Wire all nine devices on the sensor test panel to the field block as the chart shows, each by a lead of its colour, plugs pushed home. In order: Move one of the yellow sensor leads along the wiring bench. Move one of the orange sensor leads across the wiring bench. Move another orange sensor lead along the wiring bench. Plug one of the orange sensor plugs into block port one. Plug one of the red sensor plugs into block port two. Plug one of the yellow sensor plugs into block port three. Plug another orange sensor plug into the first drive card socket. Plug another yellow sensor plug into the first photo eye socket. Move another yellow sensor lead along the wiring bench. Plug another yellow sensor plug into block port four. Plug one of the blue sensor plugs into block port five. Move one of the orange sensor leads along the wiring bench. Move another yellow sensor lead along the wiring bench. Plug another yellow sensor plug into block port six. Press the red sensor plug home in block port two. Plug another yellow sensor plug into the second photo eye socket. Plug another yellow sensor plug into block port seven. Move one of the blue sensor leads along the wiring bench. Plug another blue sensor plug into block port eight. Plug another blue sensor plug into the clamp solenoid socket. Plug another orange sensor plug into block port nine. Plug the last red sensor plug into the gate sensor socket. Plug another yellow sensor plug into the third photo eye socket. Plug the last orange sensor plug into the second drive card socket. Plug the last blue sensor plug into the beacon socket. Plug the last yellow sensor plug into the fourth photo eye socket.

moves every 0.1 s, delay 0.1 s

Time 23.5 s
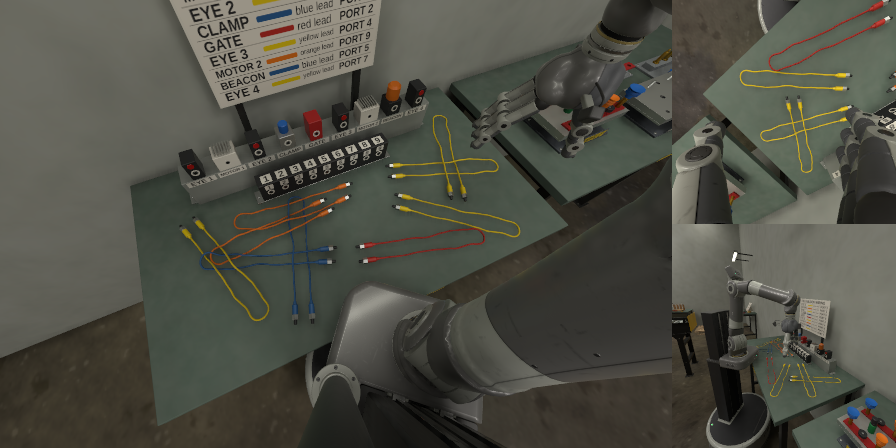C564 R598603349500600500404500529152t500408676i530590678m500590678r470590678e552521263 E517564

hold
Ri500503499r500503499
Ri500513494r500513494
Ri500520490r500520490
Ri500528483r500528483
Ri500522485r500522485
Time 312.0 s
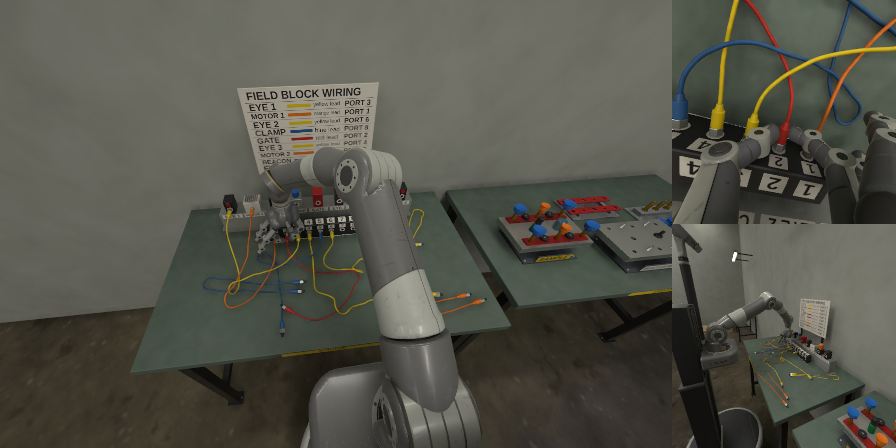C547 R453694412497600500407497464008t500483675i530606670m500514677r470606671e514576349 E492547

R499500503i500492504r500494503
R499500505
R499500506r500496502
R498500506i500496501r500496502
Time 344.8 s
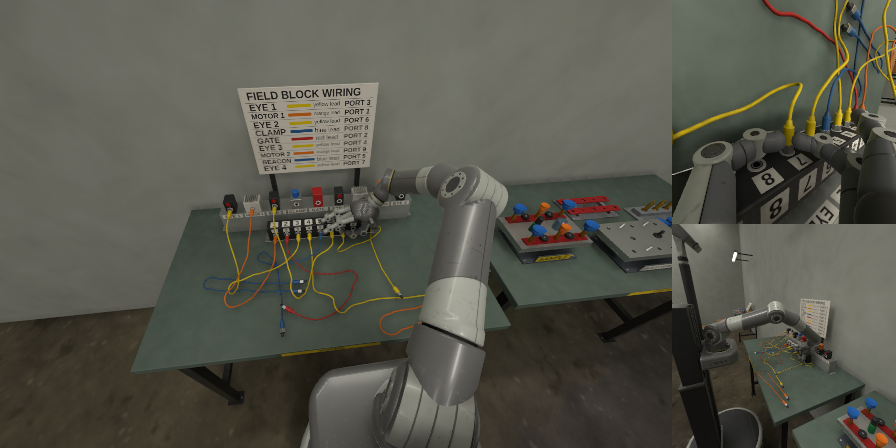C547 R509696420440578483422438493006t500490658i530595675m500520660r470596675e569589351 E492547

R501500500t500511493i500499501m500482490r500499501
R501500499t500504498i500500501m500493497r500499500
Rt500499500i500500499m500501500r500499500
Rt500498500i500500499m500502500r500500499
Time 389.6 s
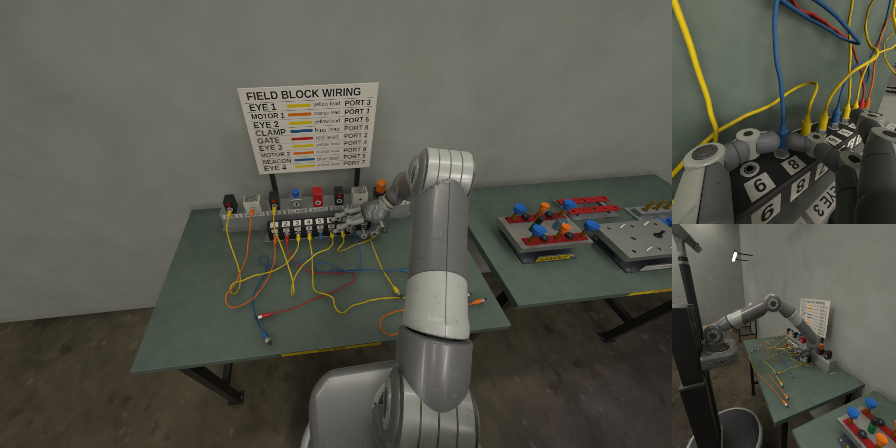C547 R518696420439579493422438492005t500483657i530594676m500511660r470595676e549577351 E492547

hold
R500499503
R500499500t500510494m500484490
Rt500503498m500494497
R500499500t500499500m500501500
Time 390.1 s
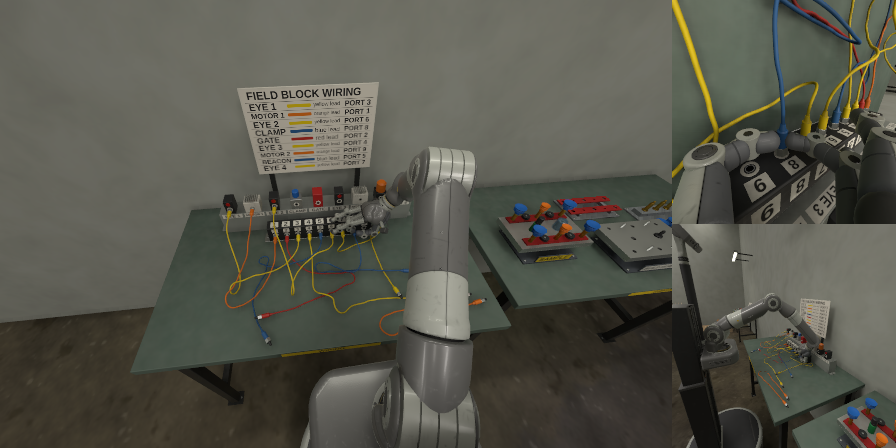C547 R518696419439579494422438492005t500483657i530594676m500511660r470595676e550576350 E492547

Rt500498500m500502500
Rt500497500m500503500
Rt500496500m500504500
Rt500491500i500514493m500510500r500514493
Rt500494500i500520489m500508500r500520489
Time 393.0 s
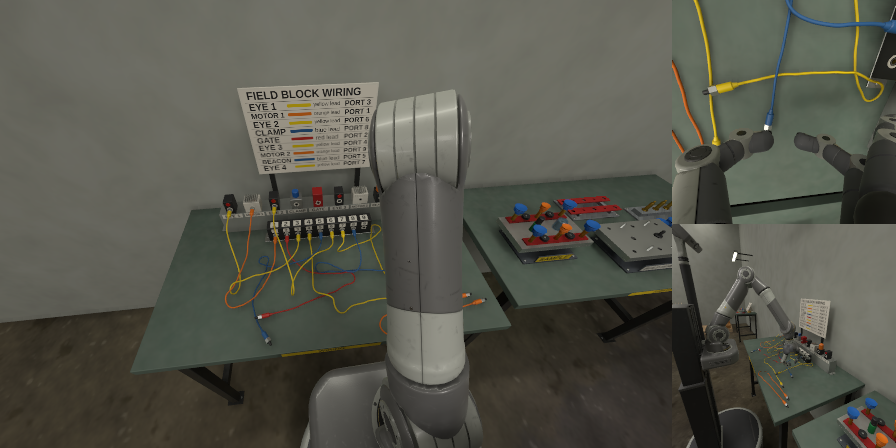C547 R562685382503599514495486599024t500475657i530622659m500523660r470625657e521543320 E492547

R503504499
R501501500
hold
hold
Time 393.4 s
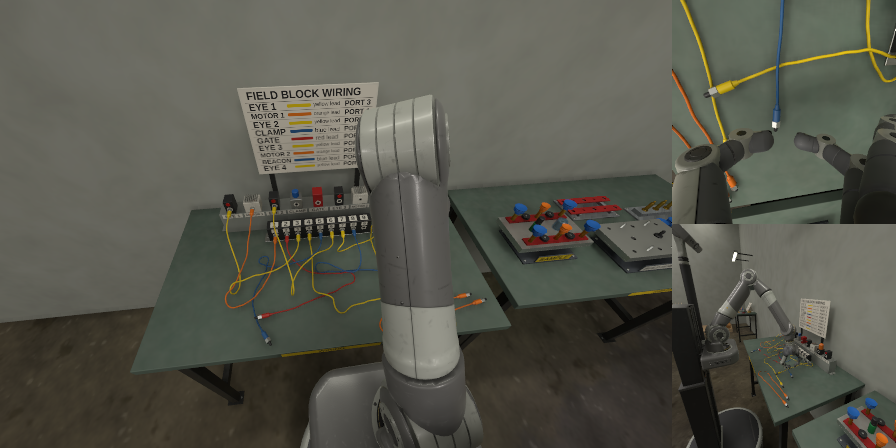C547 R564686382505599512500488599024t500475657i530622659m500523660r470625657e520544321 E492547

R500504500
R500510499500501500500
R500519499500502500500
R500526499500502500500e501514518
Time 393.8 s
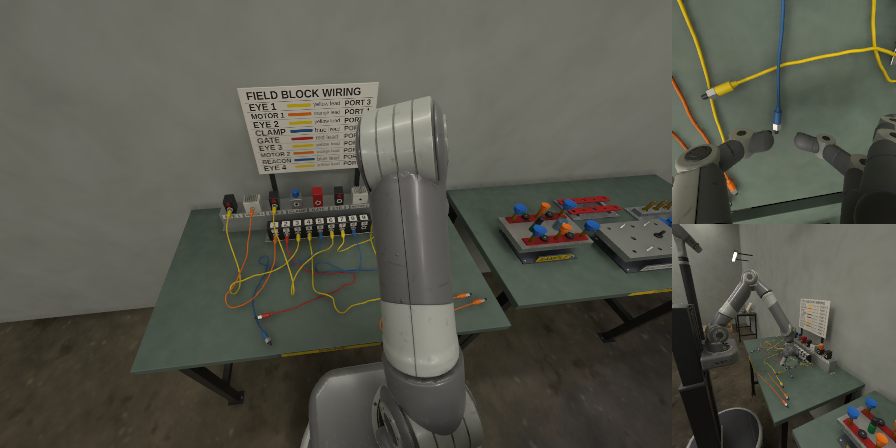C547 R564691381506599512502488599024t500475657i530622659m500523660r470625657e520546324 E492547

R501527499
R500524499500501500500
R500519499
R500514499
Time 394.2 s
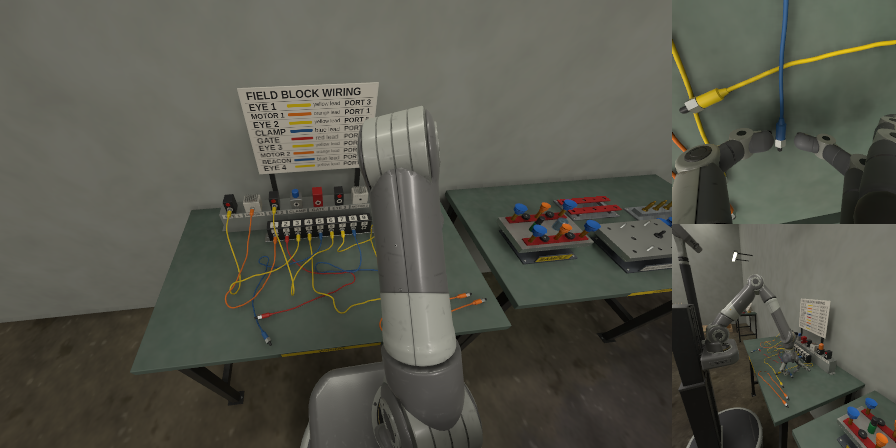C547 R564702381506599511504488599024t500475657i530622659m500523660r470625657e522552332 E492547

R500508500
R500504500
R500502500
Rt500500501
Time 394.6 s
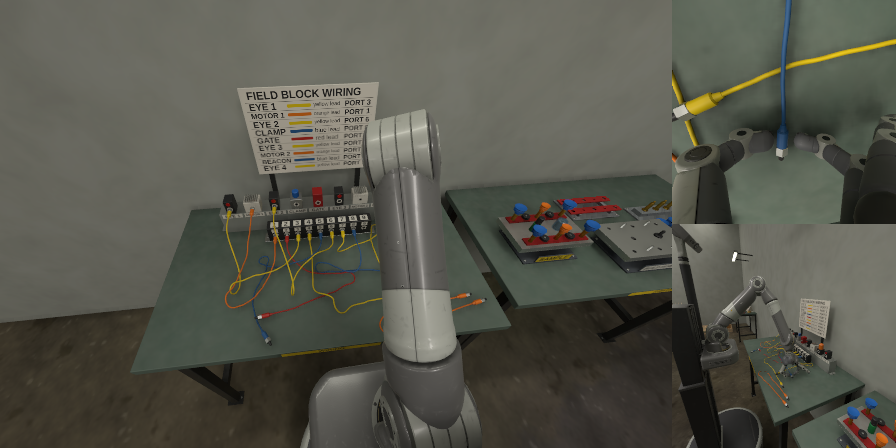C547 R564704381506599512504488599023t500476657i530622659m500523660r470625657e523553333 E492547

hold
Rt500504501i500502498m500495500
hold
Rm500495500
Rt500503501i500503497m500495500
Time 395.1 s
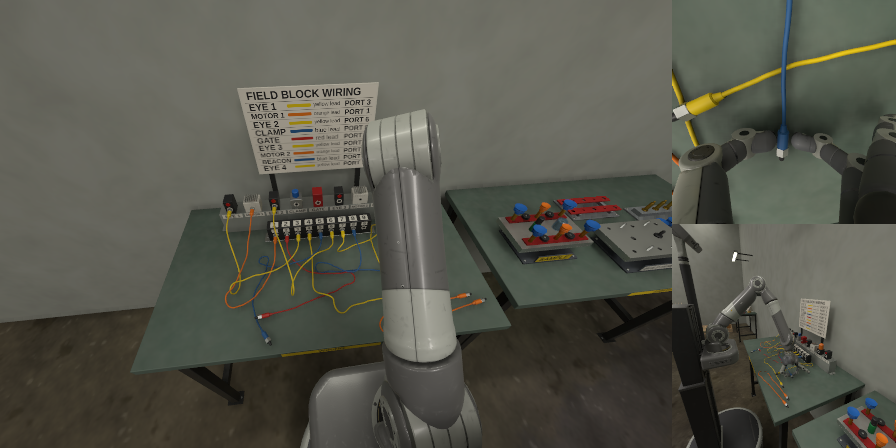C547 R564704381506599511504488599015t500479657i530621660m500518660r470625657e523553333 E492547

Rm500495500
Rt500502501m500495500
Rt500503501m500495500
Rt500502499i500503497m500494497r500499501
Rt500507496i500499500m500486491r500495504
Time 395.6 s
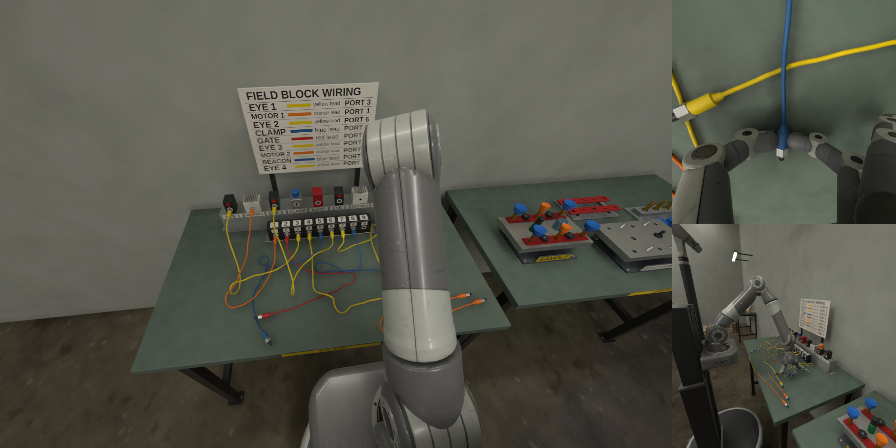C547 R564704381506599512504488599009t500482658i530621660m500514661r470625657e523553333 E492547

Rt500512492i500496503m500479485r500493506
Rt500510494i500494504m500482488r500493506
Rt500509496i500497502m500485492r500492506
Rt500506498m500489495r500492506
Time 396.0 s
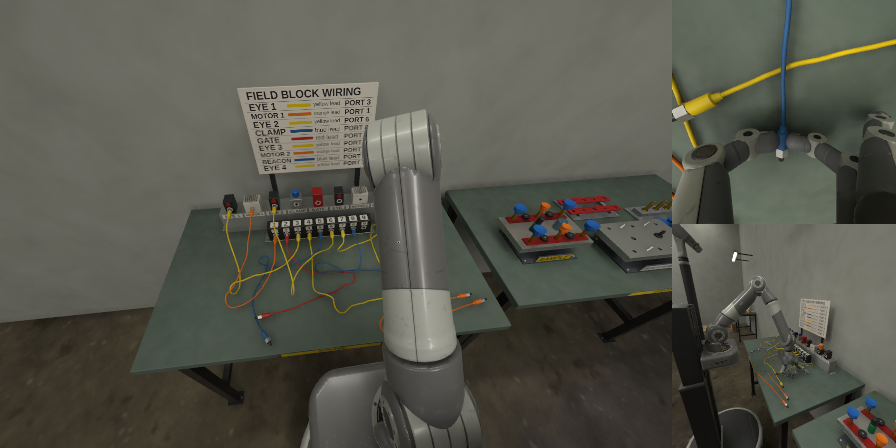C547 R564704381506599512504488599006t500483656i530610669m500512659r470616664e523553333 E492547

Rt500504499i500505497m500492497r500495503
Rt500503499i500507495m500493497r500497502
R500499500
R500494500i500504497
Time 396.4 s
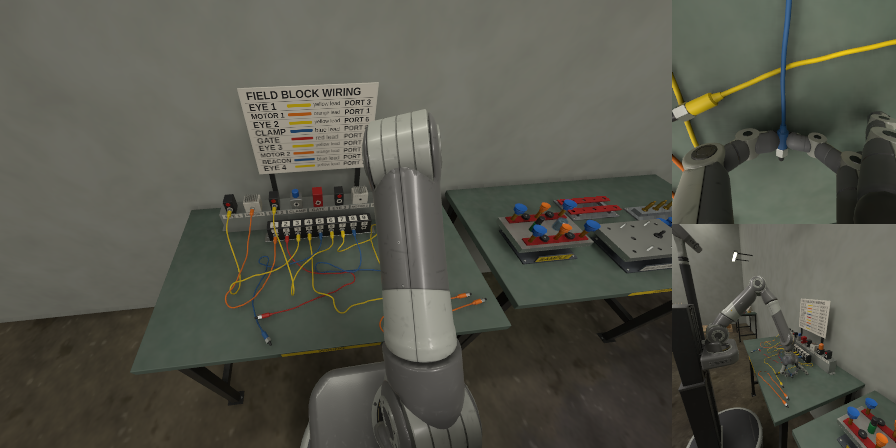C547 R564704381506599512504488599007t500482657i530614666m500513660r470611668e523553333 E492547

R498486500500499500500
R491474499501496500500i500502498r500501499
R481466499503492500500
R470461499504487500500
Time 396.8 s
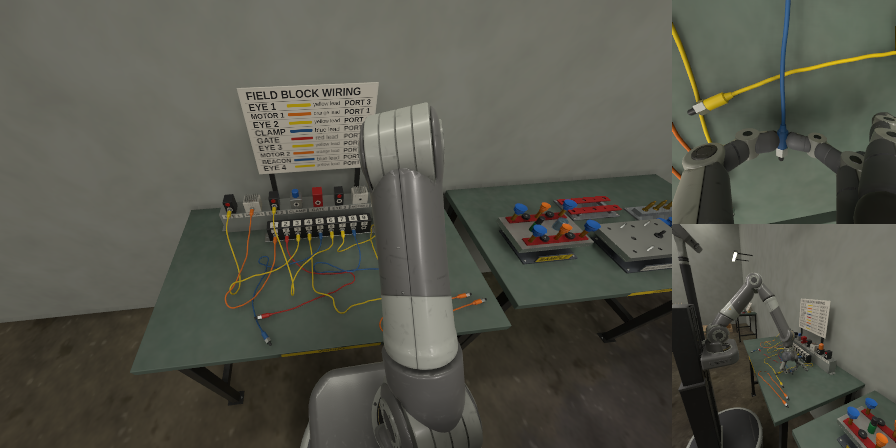C547 R561695381505599514499486599007t500482657i530616664m500513660r470611668e522549328 E492547

R460460498505483500500t500504498i500497502
R456460498505480501500
R455460497505480502500i500495503
R455459498505480503500
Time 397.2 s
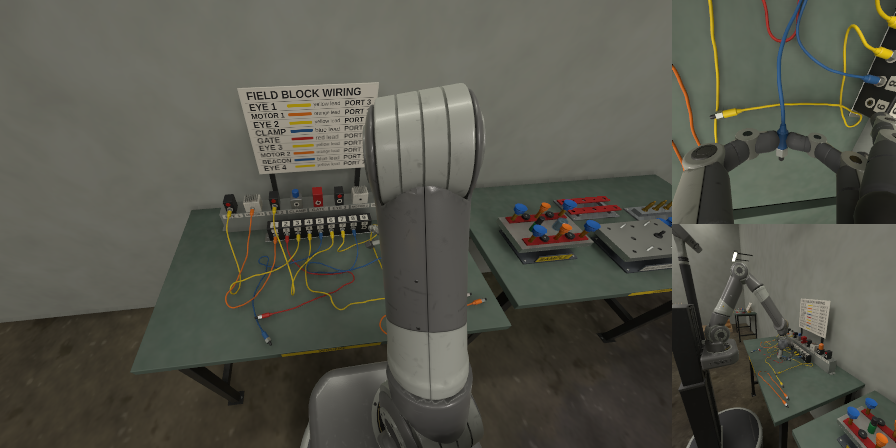C547 R541675380498597524469477592007t500482657i530613666m500513660r470612667e521533303 E492547

R454460499505479503500
R454465501505479503500
R453474507505479504500
R452487516505477505500
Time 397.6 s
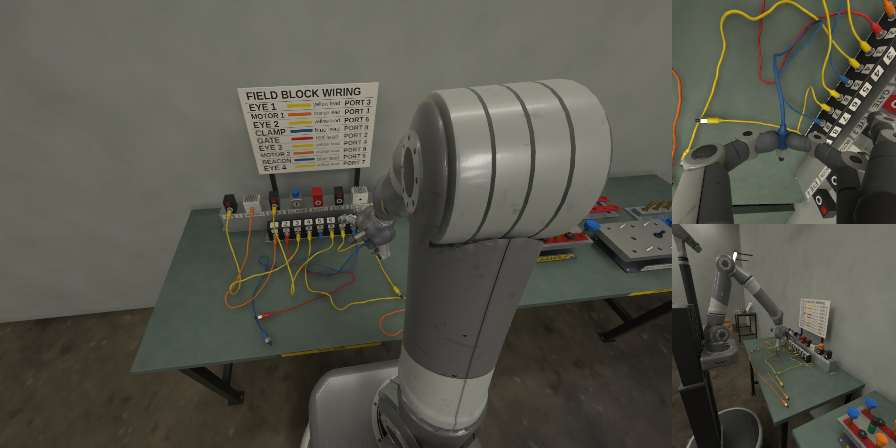C547 R519660381485595529443468575007t500482657i530611667m500513660r470612667e526528288 E492547

R452499524505475506500e488507523
R452508529504474507500
R451512532504474508500
R451513533504474509500
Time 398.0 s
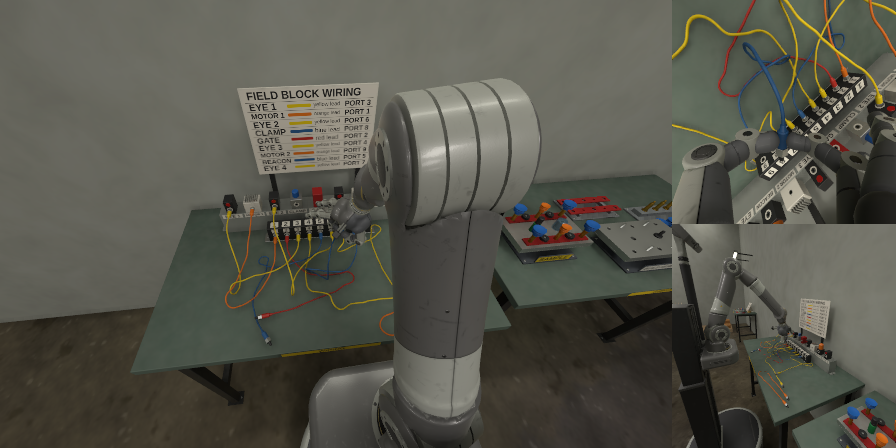C547 R498662393466591525421458545007t500482657i530611667m500513660r470612667e520533302 E492547

R451514534504473509500
R450514534503473510500
R451514534502474510500
R457514534502477510500
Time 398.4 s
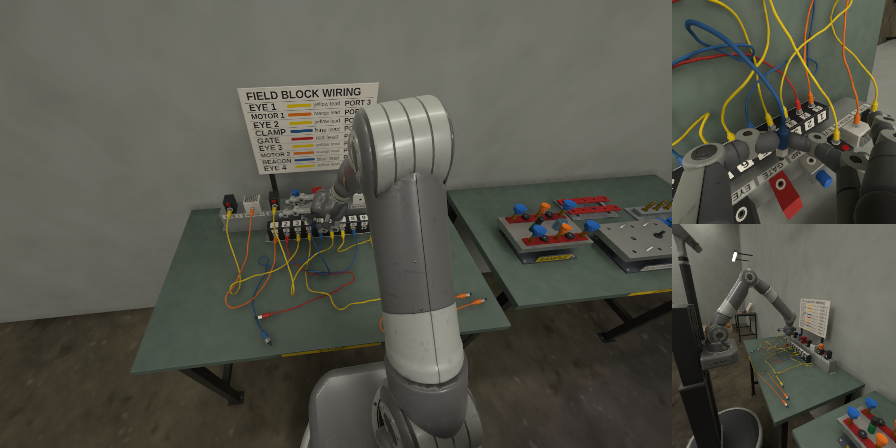C547 R475667407448585510416447509007t500482657i530611667m500513660r470612667e517546324 E492547

R464514533501481510500e496543546
R476513532500488509500
R487512529500495507500
R496508522500499506500
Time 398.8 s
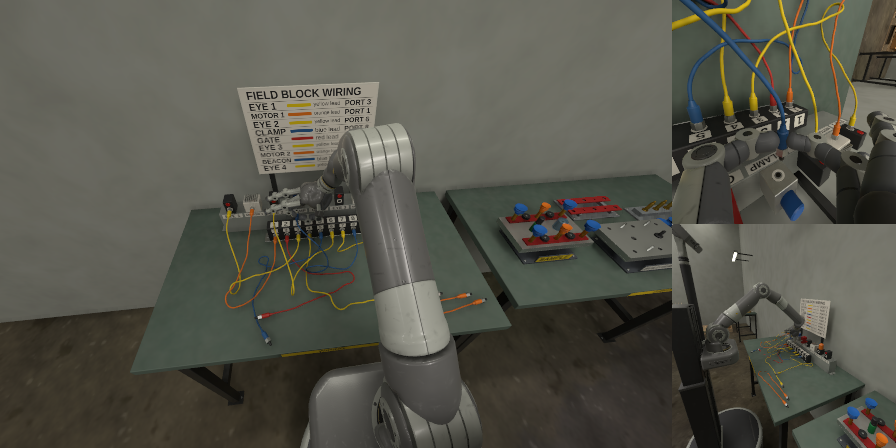C547 R463672420437578498422437492007t500482657i530611667m500513660r470612667e516563340 E492547

R499505514500500504500
R501503507
hold
hold
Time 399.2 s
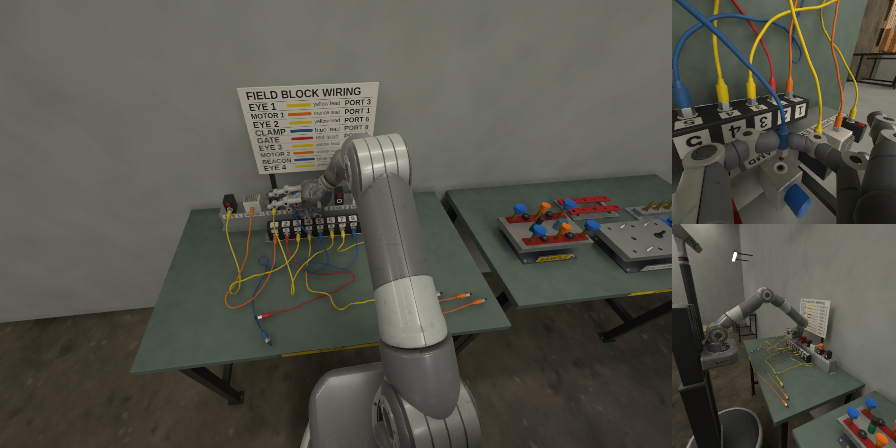C547 R463674424435576498424435492007t500482657i530611667m500513660r470612667e517567344 E492547

hold
R500500502
R500499505500501501500
R500499507
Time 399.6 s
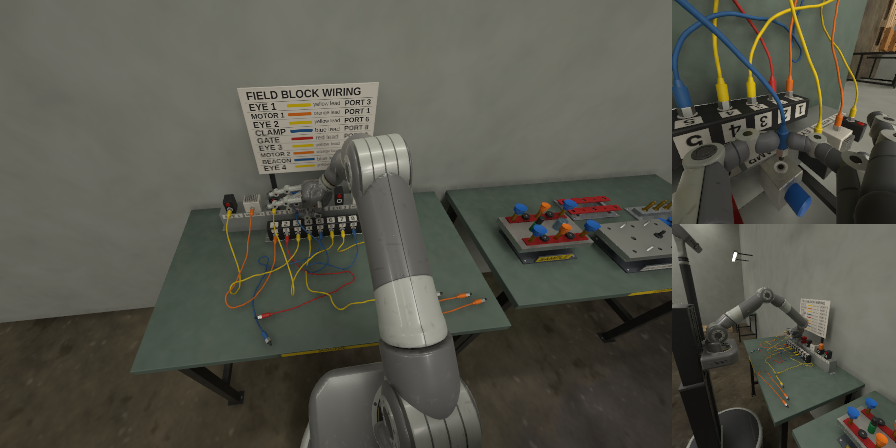C547 R463673425434575499425434492007t500482657i530611667m500513660r470612667e518567344 E492547

R499499507500501500500
R498500507
R498501506
R499502506
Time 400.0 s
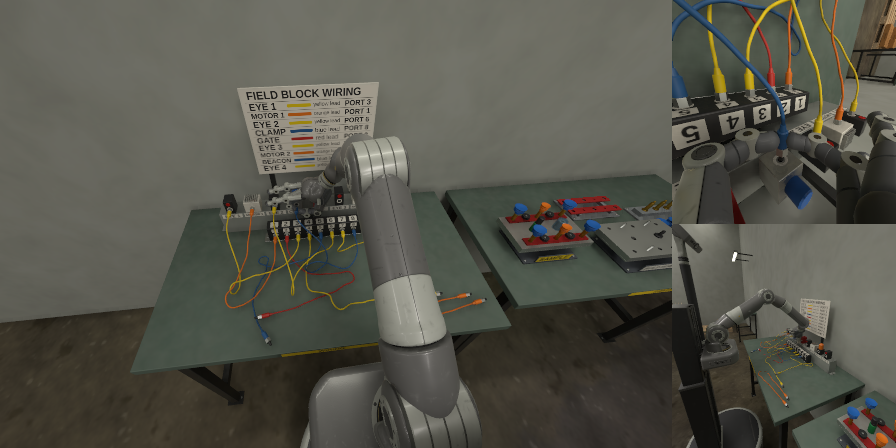C547 R462673428434575499425435493007t500482657i530611667m500512660r470612667e517569346 E492547

R499501507
R499500508
R499499510t500506498m500492497
R500499510
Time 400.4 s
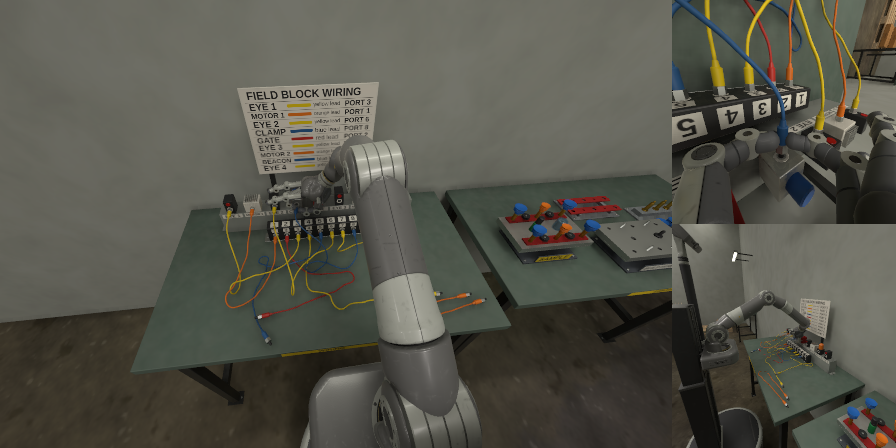C547 R462674431434575499425435493006t500482657i530611667m500512660r470612667e517572347 E492547

R500499508t500507497i500499501m500491496r500499501
R499500506m500490494r500498501
hold
Rt500508496i500498502m500488493r500498501
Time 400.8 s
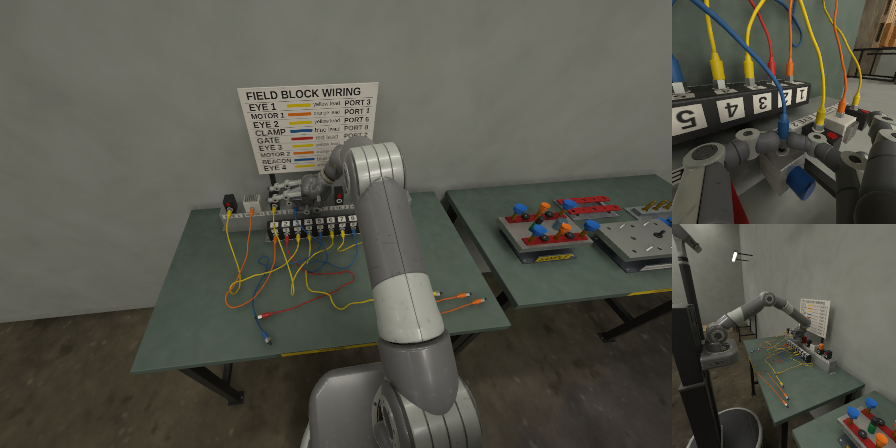C547 R462673433434575499425434493007t500482657i530611668m500513661r470610668e517573348 E492547

Ri500497502m500487493r500498501
hold
R499500504t500509495m500485491r500497502
R498500505i500497501r500497502
R498500507
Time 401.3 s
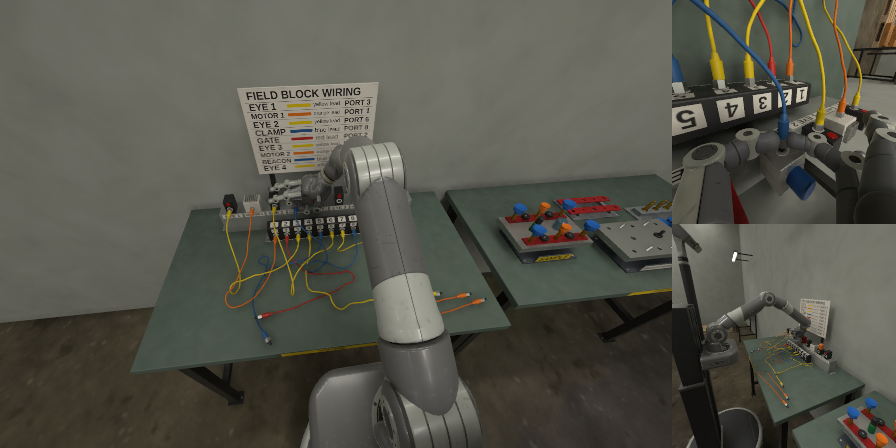C547 R462673433434575499425434493007t500482657i530607670m500512661r470607669e517573348 E492547

R498500508t500510494i500497502m500483490r500497502
R498500508
R498500507t500511494i500497502m500482489r500497502
Ri500497502m500481488r500497502
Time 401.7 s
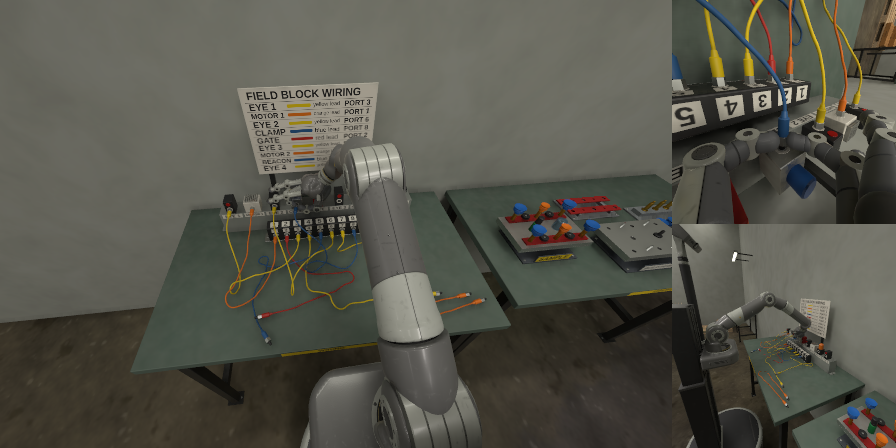C547 R462673434434575499425434493007t500482657i530604672m500512661r470604672e517574349 E492547

hold
Rt500512494i500497501m500480487r500497501
Rt500513493i500497501m500479486r500497501
Ri500497501m500478486r500497501
R499501504
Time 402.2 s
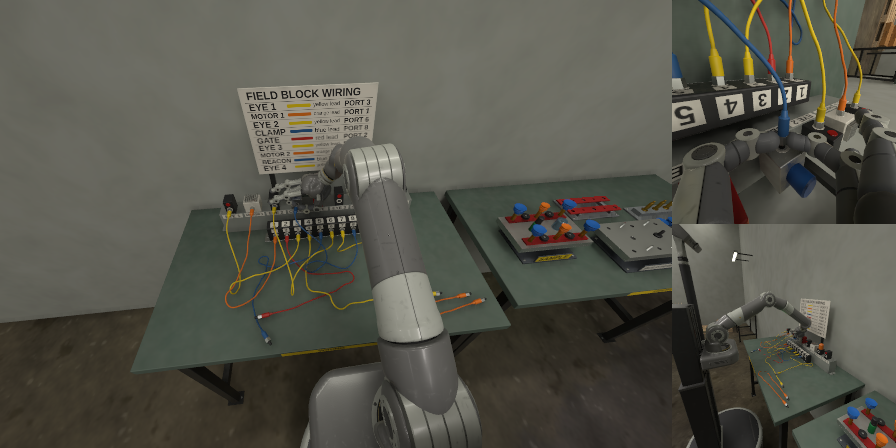C547 R462673434434575499425434493007t500482657i530599674m500512661r470599674e517574349 E492547

R499500501t500514492i500497501m500477484r500497501
R500500496
R500501491i500497502r500497502
R501501487
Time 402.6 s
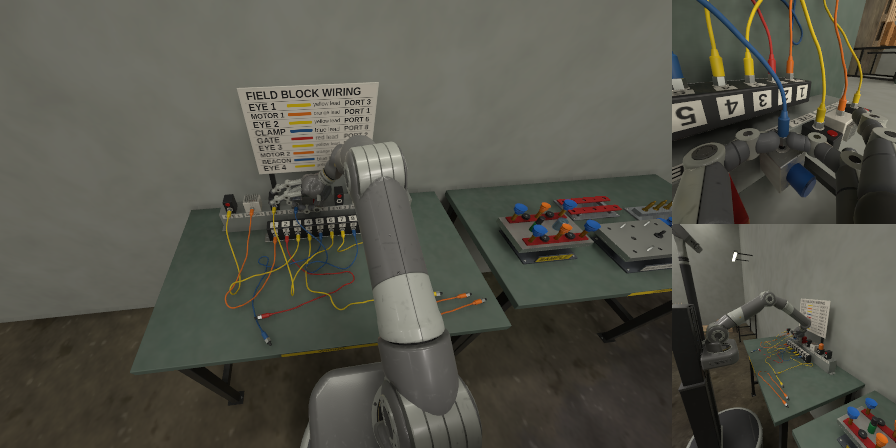C547 R462673432434575500425434493006t500483657i530596675m500512661r470596675e517572347 E492547

R501500487
R501499491
R501500494
R501500497
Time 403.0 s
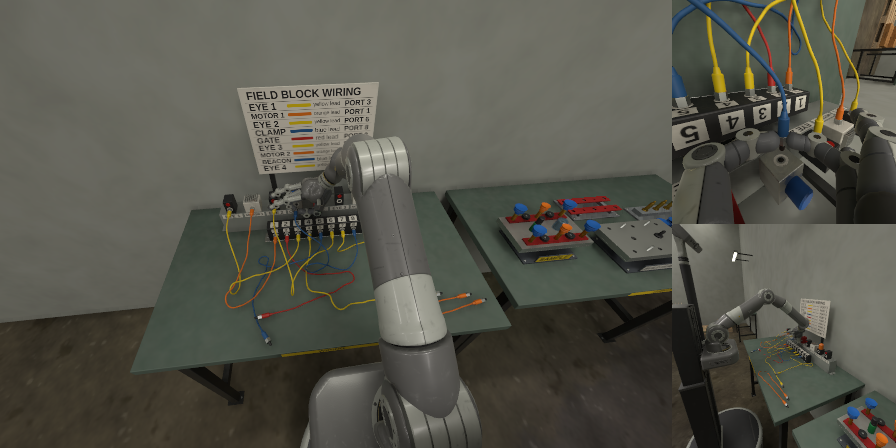C547 R462673428434575499425434493006t500483657i530595676m500512661r470595676e518568345 E492547

hold
hold
R501499502499499500500
R501499504498498499500
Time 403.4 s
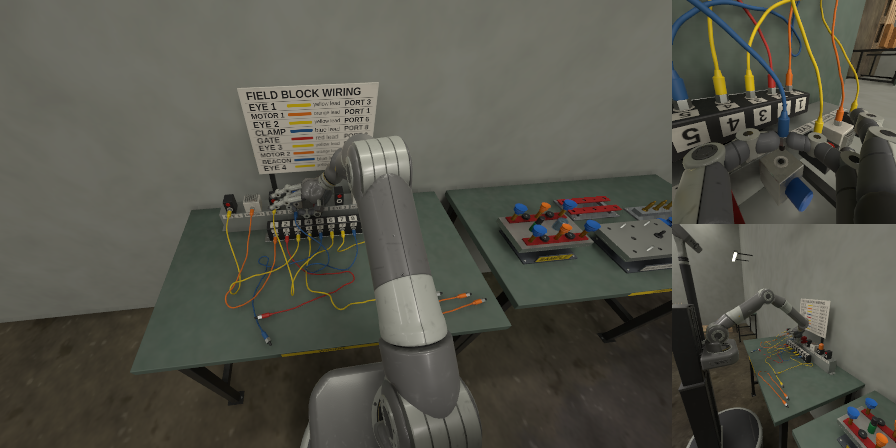C547 R462673427434575499425434493006t500483657i530595676m500512661r470595676e518568345 E492547

R501498506496497499500
R501498507496496500500
R501499508496497500500
R500499507497498500500
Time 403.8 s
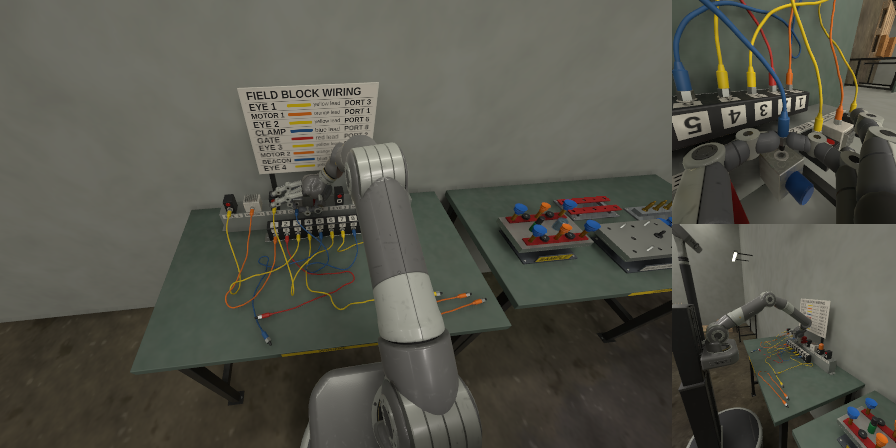C547 R463673430435576491425435493006t500483657i530595676m500512661r470595676e518575349 E492547

R499500506
R498501506
R498502506
R498501506
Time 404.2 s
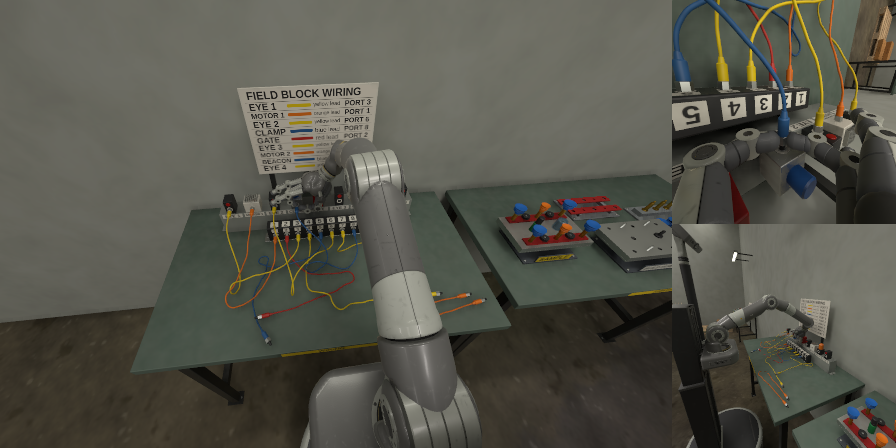C547 R462673433435576489425435493006t500483657i530595676m500513661r470595676e518579351 E492547

R499500508
R499500511500499500500
R499500512
R499500512
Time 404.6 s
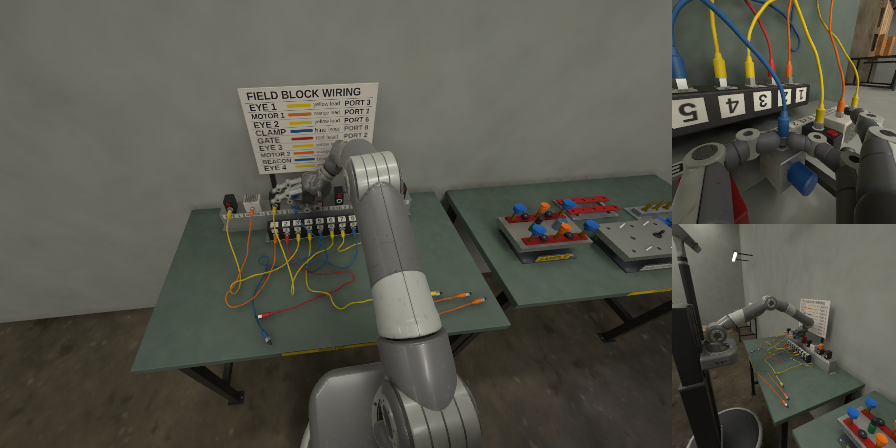C547 R462673435435576492424435495006t500483657i530595676m500512661r470595676e517579353 E492547

R499500512
hold
hold
R499500508
